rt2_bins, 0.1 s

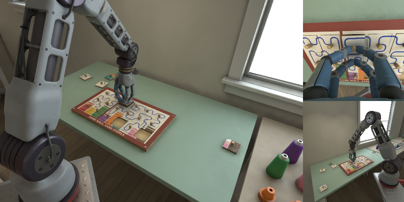R 637 -338 54, 3 12 -99, -84 -54 -9, 6, tips 18 -10 147, 18 12 147, -18 7 146, -18 -4 146. Base. Camera -123 -160 604, 74 -32 -59, -39 -92 1

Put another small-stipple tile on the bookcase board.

0 128 127 127 128 128 128 255 128 128 128 128 128 128 128 128 128 128 128 128 128 128 128
